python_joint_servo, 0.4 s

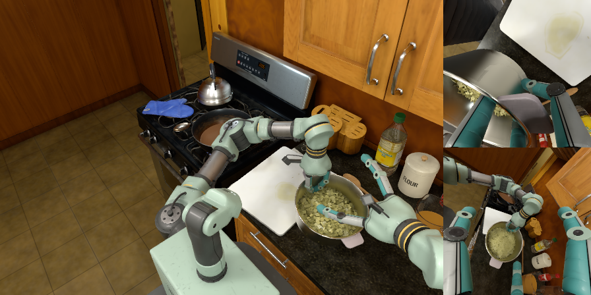R joints 90 49 -22 124 -91 87 -104, 348 -114 465, 29 91 -30, 95 -27 13, 142, tips 0 -82 147, 71 41 147, -71 41 147. L joints 98 28 -74 95 -127 133 94, 494 107 192, -2 -7 -100, 30 95 -8, 1, tips 0 16 146, 5 2 147, -4 2 147. Torso joints 369. Camera -143 -381 1061, 40 65 -65, 80 -59 -9
right.servo_j([1.576, 0.854, -0.376, 2.160, -1.588, 1.522, -1.814])
right.gripper.move(0.142)
right.move_thumb(0.000, -0.082, 0.147)
right.move_index(0.071, 0.041, 0.147)
right.move_middle(-0.071, 0.041, 0.147)
left.servo_j([1.717, 0.482, -1.295, 1.654, -2.219, 2.316, 1.637])
left.gripper.move(0.001)
left.move_thumb(0.000, 0.016, 0.146)
left.move_index(0.005, 0.002, 0.147)
left.move_middle(-0.004, 0.002, 0.147)
torso.move(0.369)

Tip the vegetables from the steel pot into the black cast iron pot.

right.servo_j([1.576, 0.855, -0.375, 2.161, -1.587, 1.522, -1.813])
left.servo_j([1.837, 0.608, -1.423, 1.552, -2.114, 2.296, 1.071])
left.gripper.move(0.038)
left.move_thumb(0.000, -0.011, 0.129)
left.move_index(-0.030, 0.017, 0.114)
left.move_middle(0.031, 0.018, 0.113)
